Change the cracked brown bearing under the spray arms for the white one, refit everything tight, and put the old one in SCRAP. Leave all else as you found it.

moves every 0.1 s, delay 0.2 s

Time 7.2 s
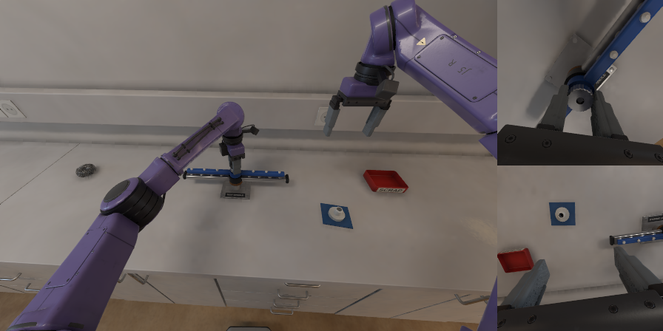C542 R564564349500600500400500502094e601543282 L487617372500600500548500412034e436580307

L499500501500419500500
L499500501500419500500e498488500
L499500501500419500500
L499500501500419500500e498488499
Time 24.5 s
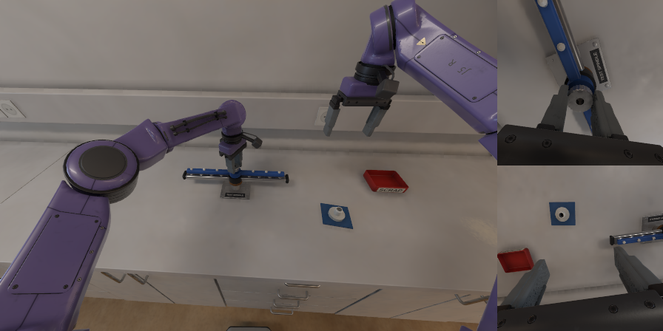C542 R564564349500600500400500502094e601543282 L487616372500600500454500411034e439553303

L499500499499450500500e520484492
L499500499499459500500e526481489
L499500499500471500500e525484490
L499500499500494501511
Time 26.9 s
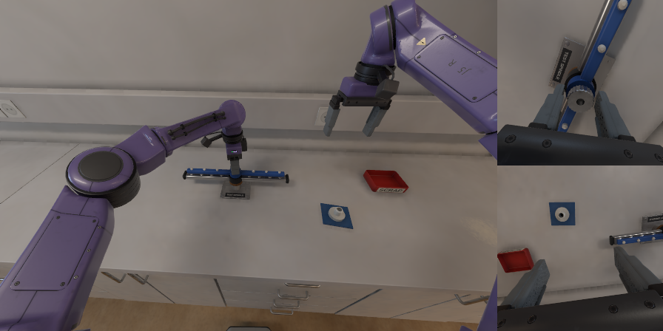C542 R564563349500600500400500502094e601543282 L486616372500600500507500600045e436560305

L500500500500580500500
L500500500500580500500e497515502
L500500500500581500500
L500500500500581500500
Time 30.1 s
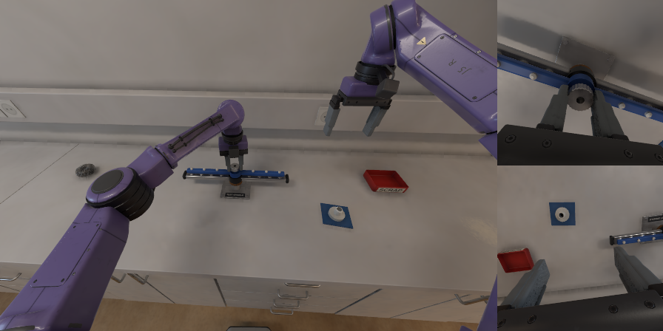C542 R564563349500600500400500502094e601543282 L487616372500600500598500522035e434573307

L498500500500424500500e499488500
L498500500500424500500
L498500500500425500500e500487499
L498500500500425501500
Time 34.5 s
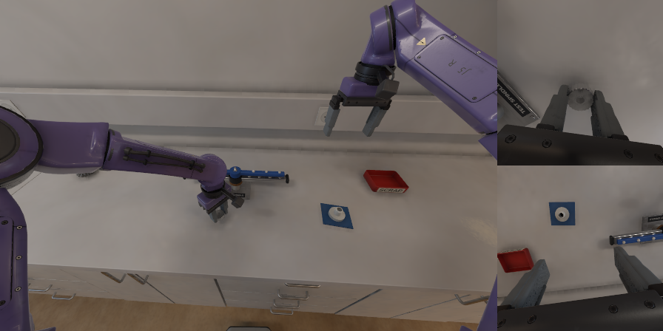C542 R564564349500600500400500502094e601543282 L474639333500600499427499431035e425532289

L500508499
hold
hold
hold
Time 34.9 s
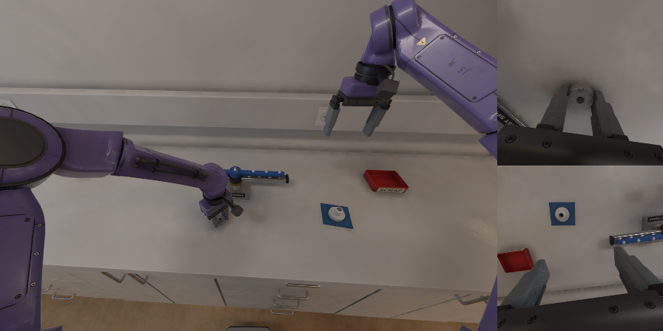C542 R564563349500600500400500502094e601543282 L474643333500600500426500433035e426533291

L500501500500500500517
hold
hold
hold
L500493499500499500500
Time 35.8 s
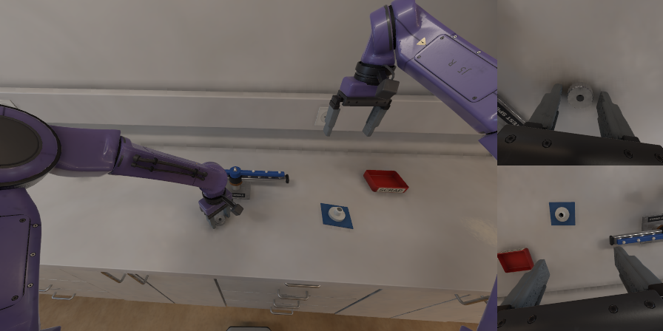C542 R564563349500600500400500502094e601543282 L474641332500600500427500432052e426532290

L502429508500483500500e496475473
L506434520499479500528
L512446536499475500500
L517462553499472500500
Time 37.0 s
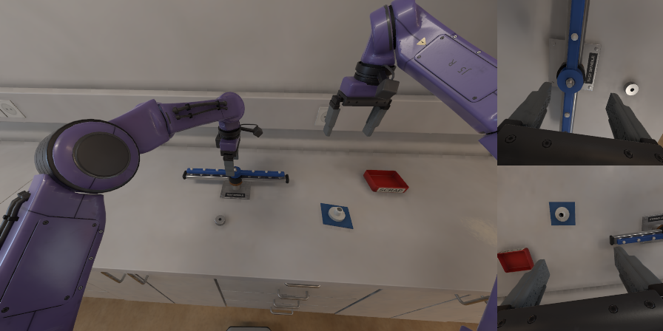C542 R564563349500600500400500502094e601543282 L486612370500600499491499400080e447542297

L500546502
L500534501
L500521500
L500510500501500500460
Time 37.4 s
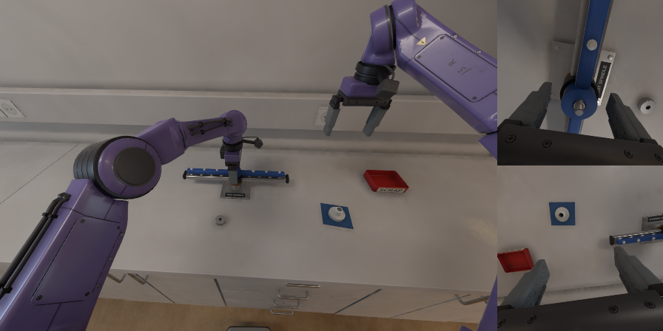C542 R564563349500600500400500502094e601543282 L486626372500600499493499400080e449548300

L499504500501500500460
L500501500500500500460
L500501500500500500490
L500501500500500500490
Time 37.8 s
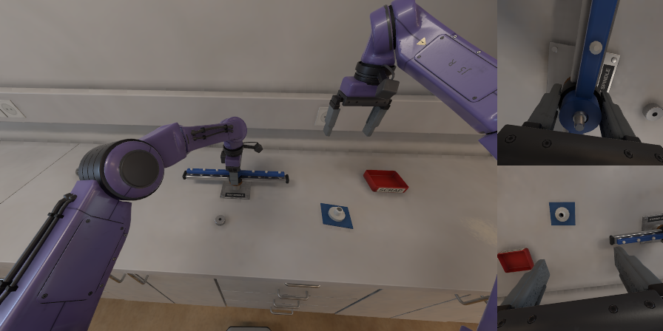C542 R564563349500600500400500502094e601543282 L486629372500600500493500400054e450550301

L500501500500500500490
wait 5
L500491500
R498501501500498500466 L500480500
R490506502498488500500 L500465500e496487495
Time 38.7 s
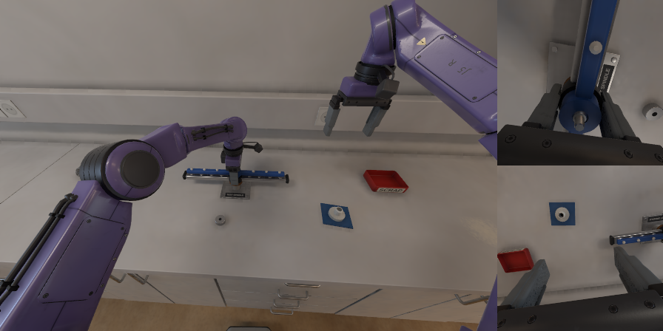C542 R564563349500600500400500502094e601543282 L487629372500600500493500400054e450550301

R479512503496475499500 L499454499e494484494
R465520506493458498500 L498448499
R454527509491444496500 L495448499
R447532512490435494500 L486457498
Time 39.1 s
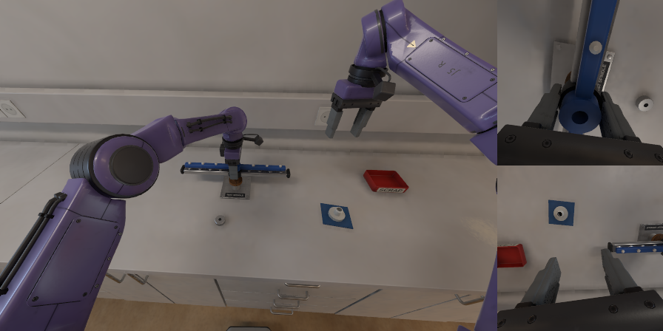C542 R560566350501600497401500486060e599543283 L486620372500600500493500400054e449547299

R445534514490431493500 L473470497
R445535515492429491500 L456483495
R445534515494429490500 L441492493
R444534516496428489500 L431497491e452480486
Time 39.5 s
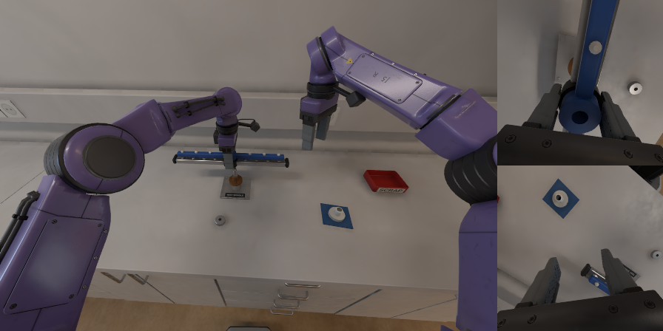C542 R542577355514599490440500420060e581542292 L480607371500600500493500400054e444539296

R444534518499428488500 L426500490
R443534520501428488500 L425500490
R442534521504428488500 L425500490
R441534522506428489500 L425500490e454494483
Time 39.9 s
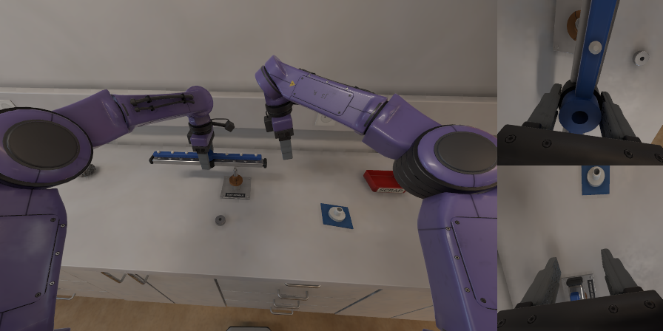C542 R525588360529596504515500401060e566544297 L457606369500600500493500400054e429533292

R439533522509428490500 L425500490e455498483
R436533522510428493500 L424500490
R435532520511430495500 L425501490
R440529517511436497500 L429500491
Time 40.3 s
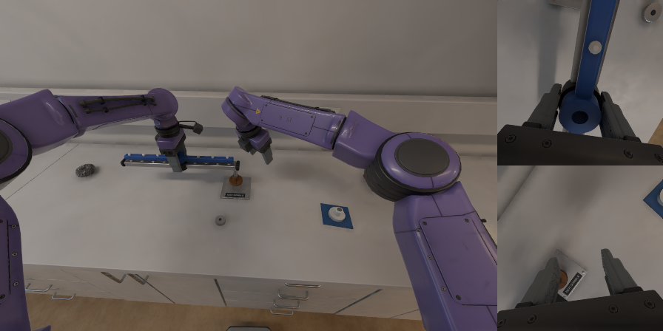C542 R506599368525591534581499441060e560550299 L433607366500600500493500400054e415532287

R449524514510446499500 L436500492
R465515509508462501500 L448499493e475507489
R480508505505478501500 L462499495
L478499497
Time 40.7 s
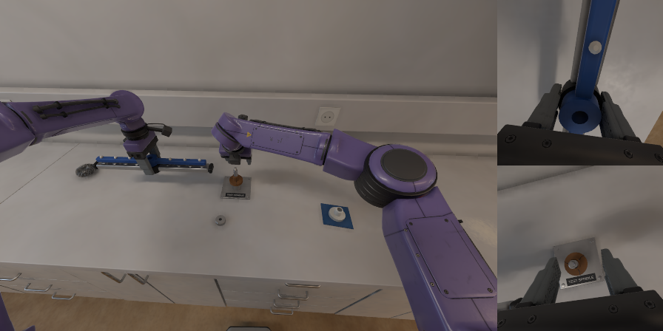C542 R490607372504587550600499495060e560555302 L414608364500600500493500400054e407533283

hold
hold
L500498499
R501500500500500501500
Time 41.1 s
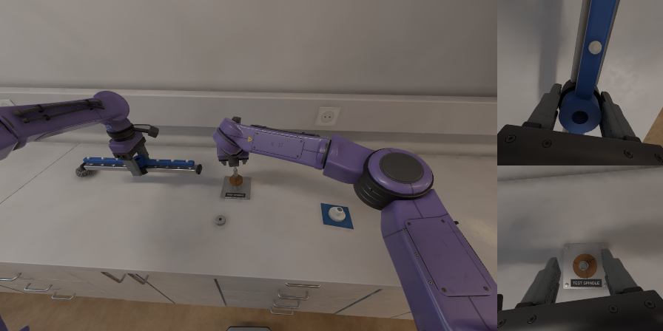C542 R486609373496585553600499509060e562558302 L406608363500600500493500400054e402535281

hold
hold
hold
hold
R501499499 L501498499
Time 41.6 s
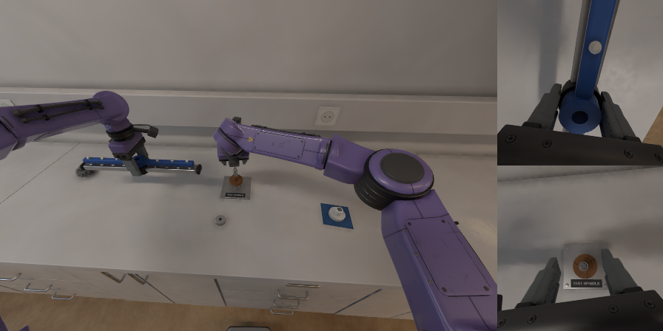C542 R487609374495585553600500509060e562558302 L406608363500600500493500400054e402535281

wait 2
R501509498500500500488
R501521498
R501536498
R501545498
R501544499
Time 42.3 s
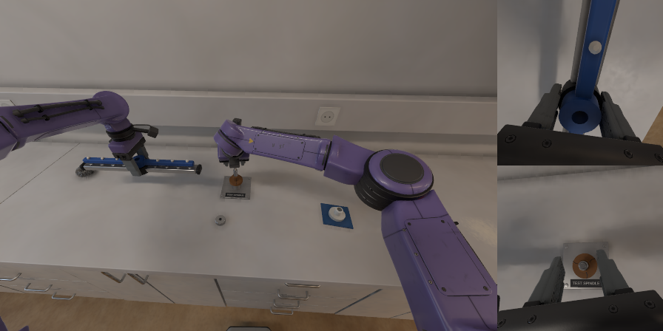C542 R487611373495585553600500509048e562559303 L406608363500600500493500400054e402535281

R501537499
R500524499
R500514498
hold
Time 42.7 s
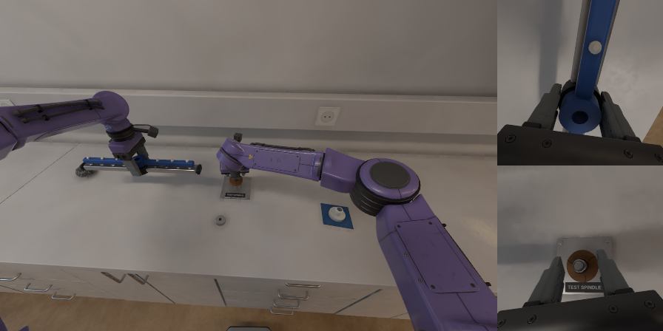C542 R487624373496585553600500508048e562566304 L406608363500600500493500400054e402535281

hold
hold
R501500500500500500460
R500500500500500500460
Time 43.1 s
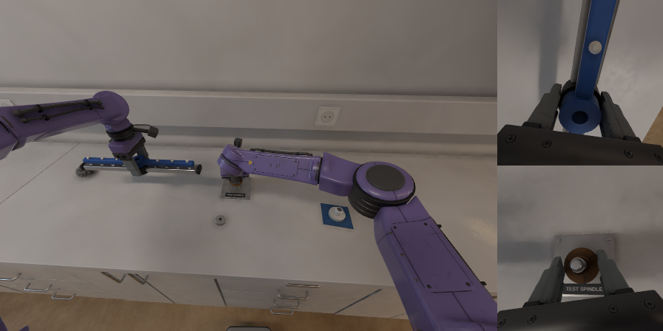C542 R487628373495585553600500509048e562568304 L406608363500600500493500400054e402535281

R500499500500500500463
R500499499
hold
hold
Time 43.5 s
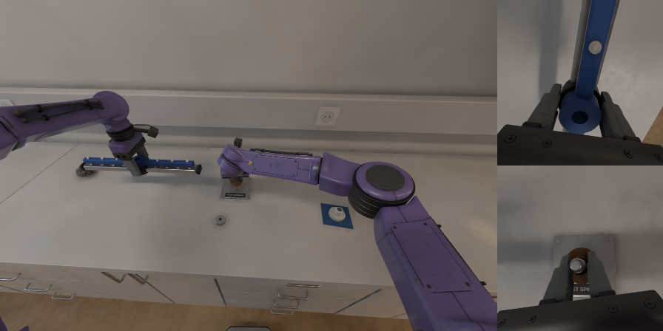C542 R487628373496585553600500509023e562568304 L406608363500600500493500400054e402535281

R501488499
R500475499
R500461499
R500452499
R501446499
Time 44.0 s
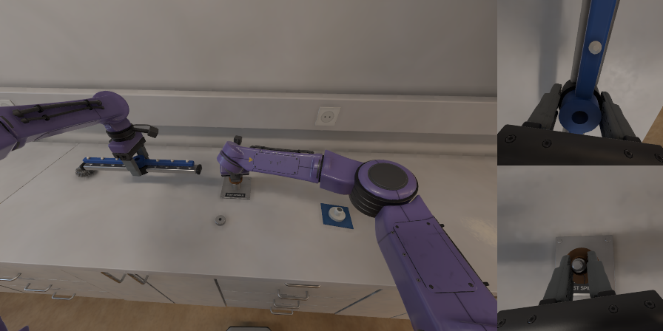C542 R487622373495585553600500509023e562565304 L406608363500600500493500400054e402535281

R503444497500499500500
R510454491500495500500
R520470484500490500500
R534490472500483500500
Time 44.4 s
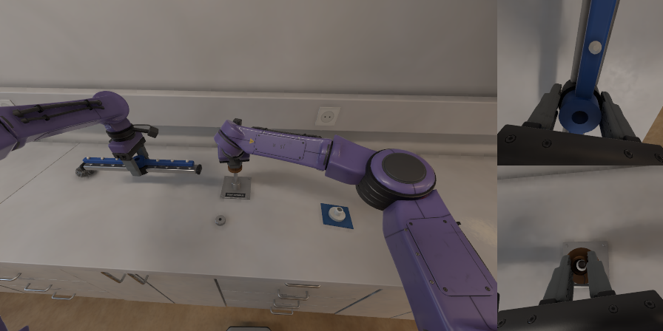C542 R488606372495585553600500510023e564557302 L406608363500600500493500400054e402535281

R547506463500476500500
R557516455500472500500
R561521450500470500500
R562523447499469500500
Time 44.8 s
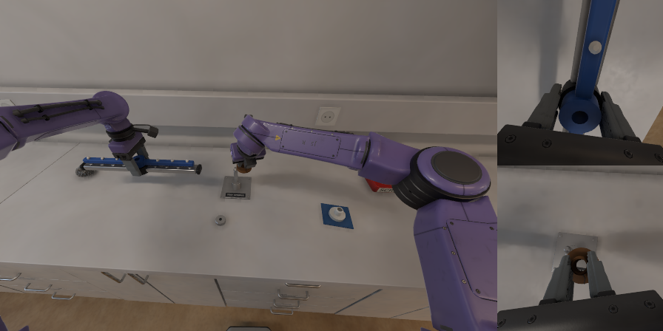C542 R500605362483585551595500532023e585556297 L406608363500600499493499400054e402535281

R561524446499468500500
R561526447499468500500 L500498499
R559530449499470500500
R553541455499473500500
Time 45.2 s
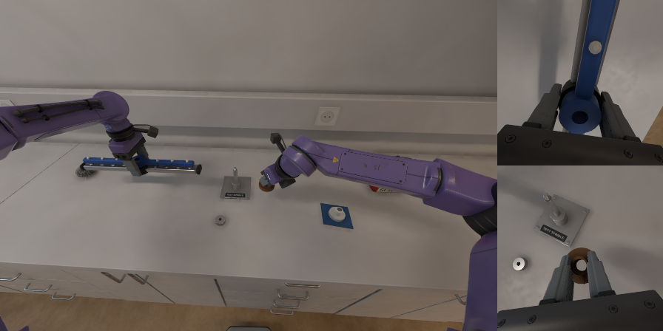C542 R519612346467585542579500562023e611564283 L406608363500600499493499400054e402535281

R543550462500478500500
R529554474500485500500
R516551484500491500500
R507542492
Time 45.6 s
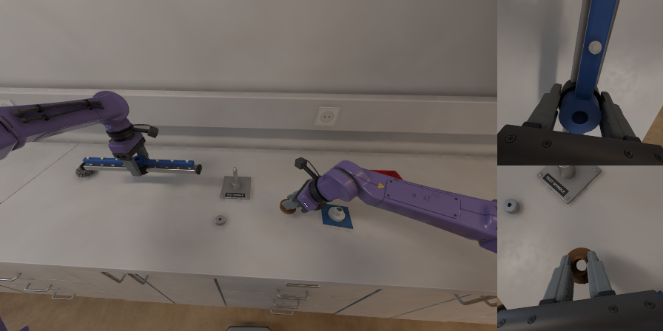C542 R534626334457585532560500580023e624572266 L406607363500600500493500400054e401535281

R503531497
R502518499
R501509499
hold
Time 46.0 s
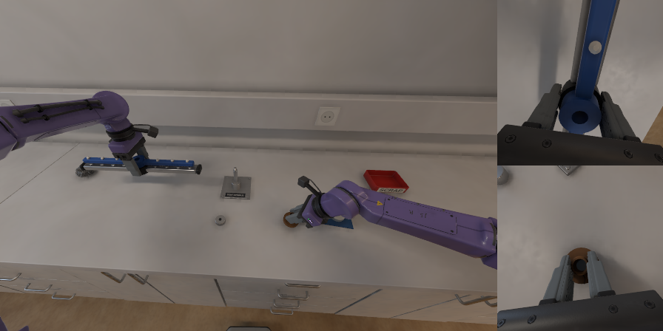C542 R536637332456585530557500582023e626575265 L406608363500600500493500400054e402535281

hold
hold
hold
R500500499500500500521
hold
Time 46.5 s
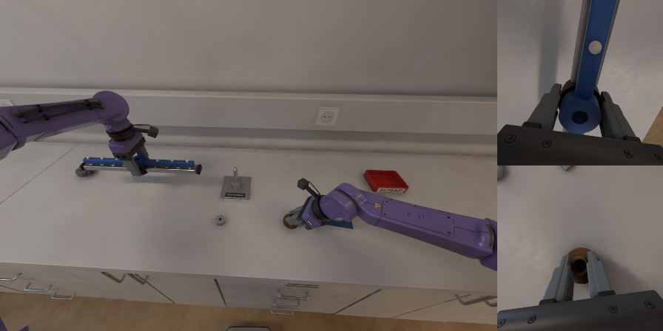C542 R536638332456585530557500582023e626576265 L406607363500600500493500400054e402535281

hold
hold
R500498500
R500489500
R501477500500500500536
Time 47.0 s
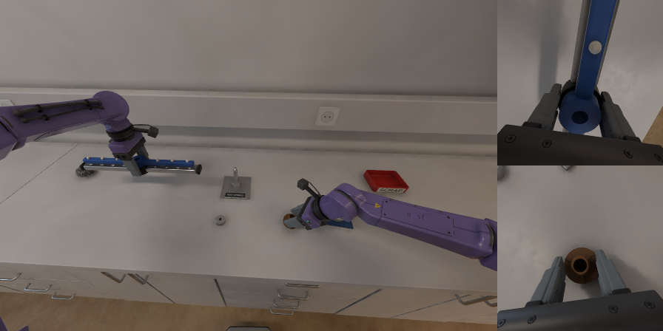C542 R536638332457585530557500582044e625576265 L406607363500600500493500400054e402535281

R506465500
R513458501
R529464503
R545474506
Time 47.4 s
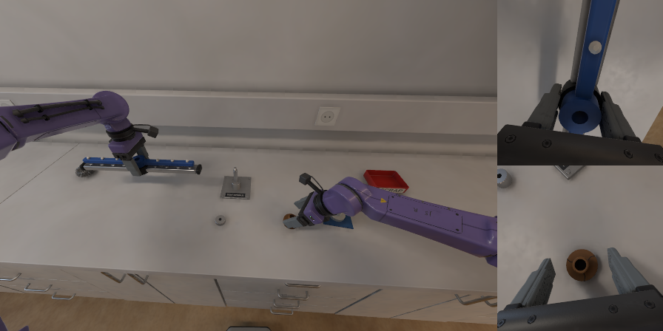C542 R537629332457585530557500582080e626573263 L406608363500600500493500400054e402535281

R560487508
R570495510
R574500510
R573501510
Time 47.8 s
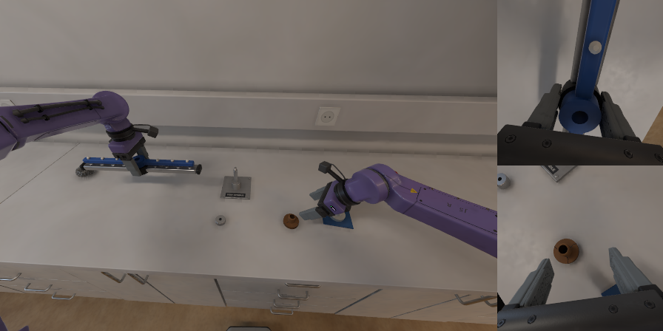C542 R553623335456585531557500582080e630574252 L406607363500600500493500400054e402535281

R564501508
R552500507
R535500504
R520500502
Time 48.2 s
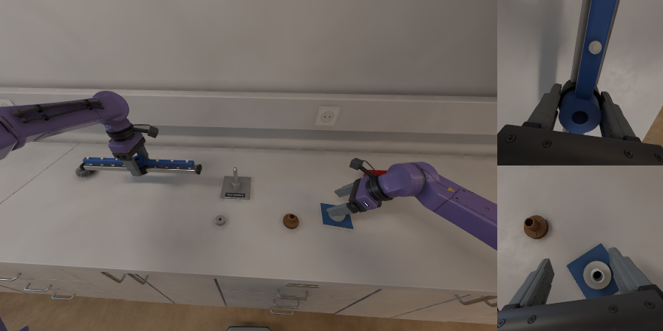C542 R573623337456585530557500582080e632576245 L406607363500600500493500400054e402535281

hold
hold
R501500500
hold
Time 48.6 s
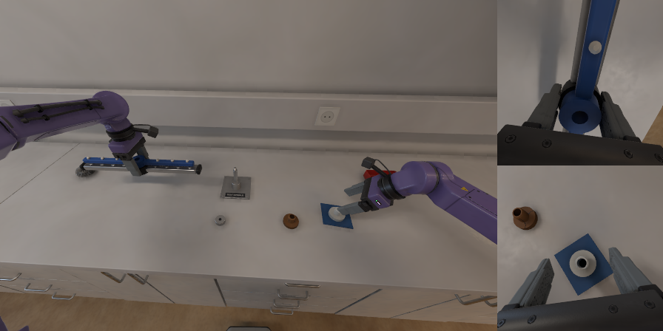C542 R580623338456585530557500582080e633576242 L406607363500600500493500400054e402535281

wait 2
R498514499500500500468
R497528499
R496538499
R497538500
R498528500
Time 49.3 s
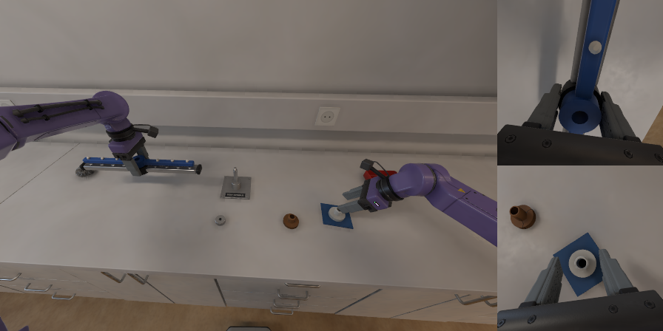C542 R579628338457585530557500582048e633577243 L406607363500600500493500400054e402535281

R499517500
hold
hold
hold
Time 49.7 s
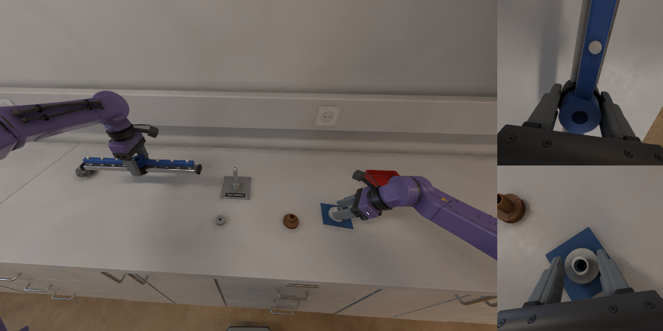C542 R578637338456585530557500582048e632577244 L406607363500600500493500400054e402535281

hold
R500500499500500500460
R500499499500500500460
R500499499500500500466
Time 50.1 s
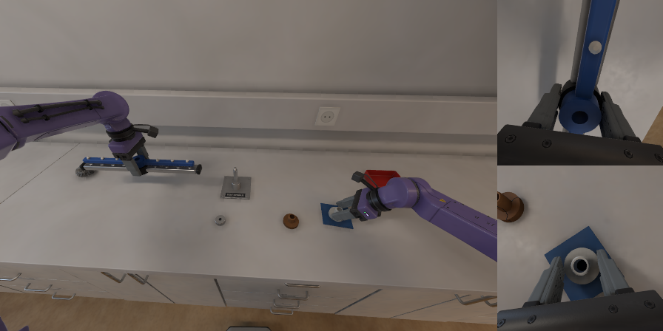C542 R578637338456585530557500582047e632577244 L406607363500600500493500400054e402535281

hold
R500493500
R500481500
R495466502
R485452505
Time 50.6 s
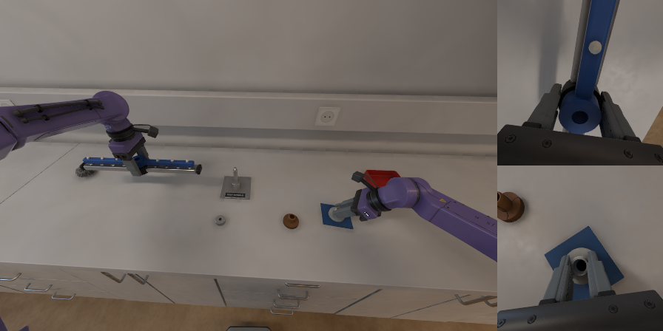C542 R578637338456585530557500582023e632577244 L406607363500600500493500400054e402535281

R469446510500501500500 L500498499
R452449516e491487536
R438457521500503500500
R429465524500507500500
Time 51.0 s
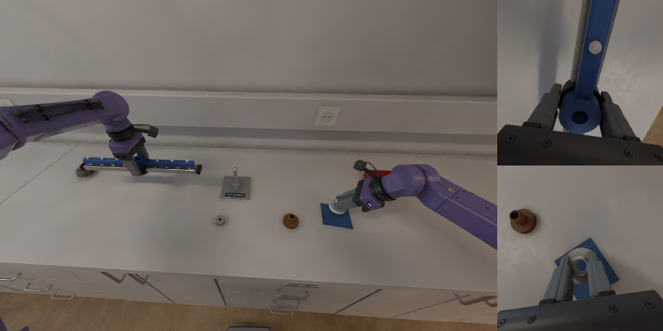C542 R574624340457585531557500582023e632575246 L406607363500600500493500400054e401535281

R425472527500512501500
R423478528501518501500
R422483528501522501500
R422487529501526500500e451478560
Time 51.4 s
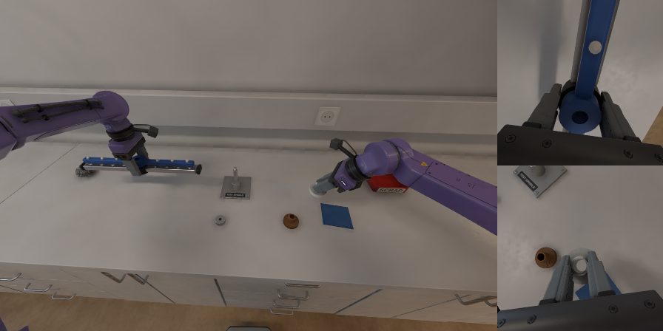C542 R551611348460585533564500577023e624568267 L406607363500600500493500400054e402534281

R422490529501527500500e441480560
R422492530501528500500
R422492529501529501500
R422492529502529501500
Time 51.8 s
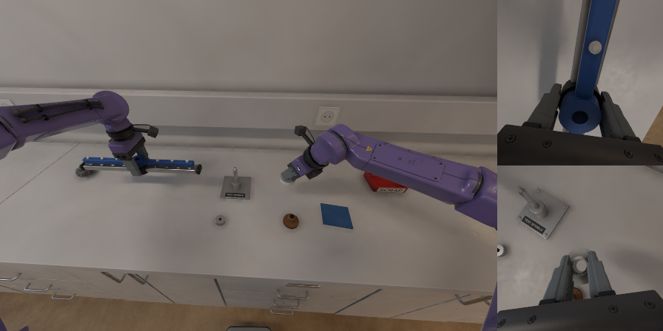C542 R529607357469585542580500560023e612562281 L406607363500600500493500400054e402534281

R424492527502529500500
R427493526502527500500
R438497522501523500500
R455504516501517500500
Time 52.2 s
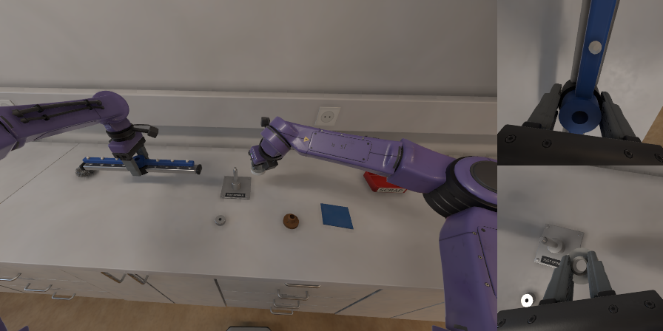C542 R502605367485585550596500528023e579555299 L406607363500600500493500400054e402534281

R473509510501511500500
R488509505
R497506502
hold
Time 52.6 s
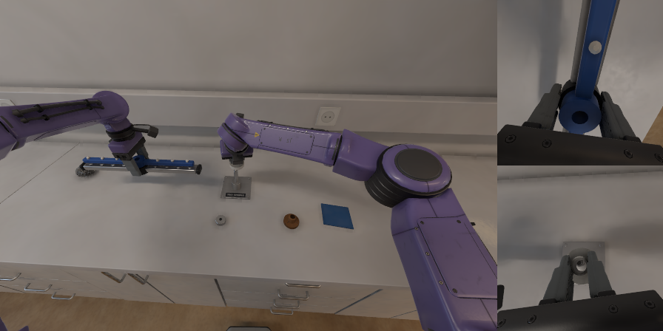C542 R487606372495585552599499510023e563556302 L406608363500600500493500400054e402534281

R501501500
hold
hold
hold
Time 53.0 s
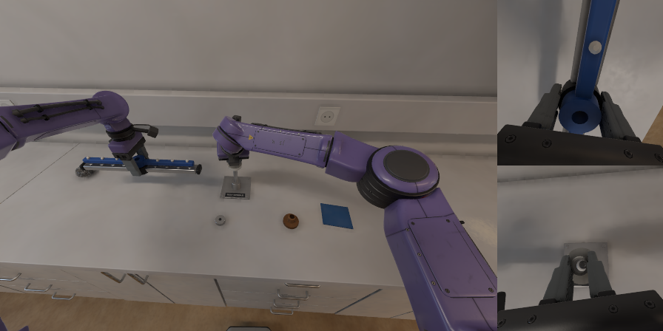C542 R487607373496585553600500509023e562556302 L406607363500600500493500400054e402535281

R501507500
R501516500
R500525500
R500530499
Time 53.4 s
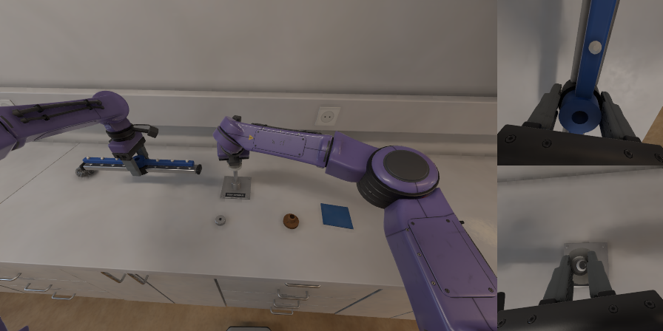C542 R487608373496585553600500509023e562557302 L406607363500600500493500400054e402535281

R500538499
R500543499
R500540499
R500531499
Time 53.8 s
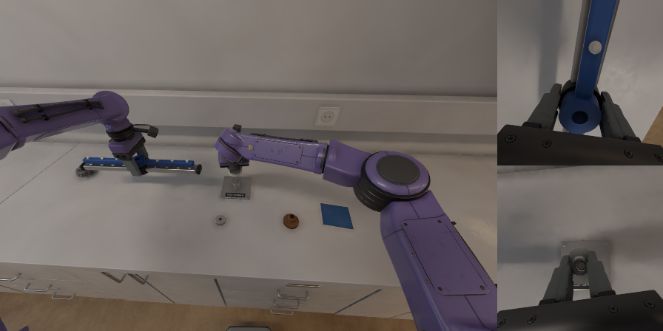C542 R487618373496585553600500509023e562563303 L406607363500600500493500400054e402535281

R500519499
hold
hold
hold
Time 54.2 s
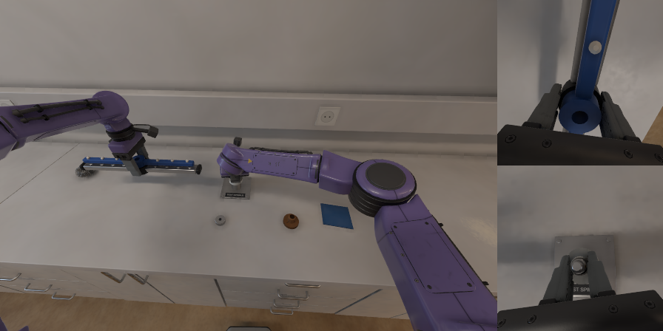C542 R487628373496585553600500509023e562567304 L406607363500600500493500400054e402535281

hold
R500501499500500500520
hold
hold
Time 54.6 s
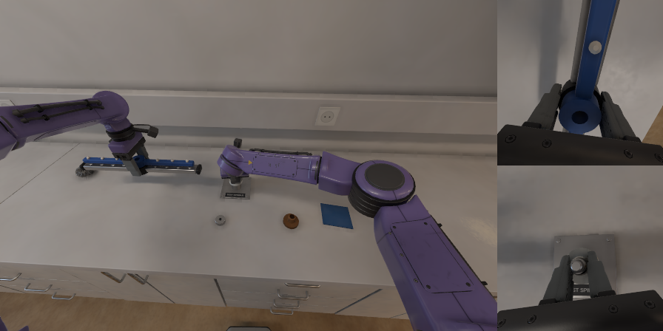C542 R487628373495585553600500509023e562567304 L406607363500600500493500400054e402535281

hold
R501493499
R501481500
R501463499
R502447498
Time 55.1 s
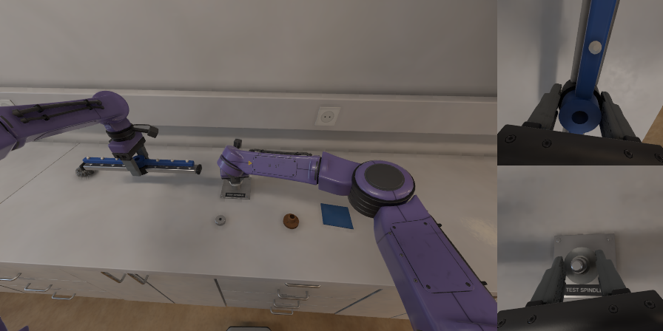C542 R487629373495585553600500509043e562567304 L406607363500600500493500400054e402535281

R508444493500496500536 L506498500
R518454485500491500500 L517498501
R532473475500484500500 L534498503
R547493464499477500500 L551498505
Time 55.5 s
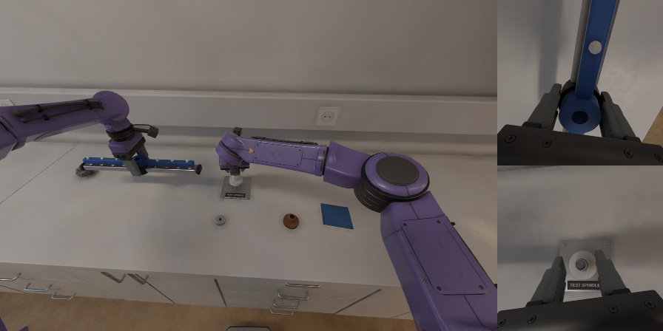C542 R487615373495585553600500510048e563560303 L406607363500600500493500400054e402534281

R557506455499472500500 L566497507e528494512
R563514449499469500500 L575497508
R564517446500468500500 L578498508
R564519445500468500500 L579498507
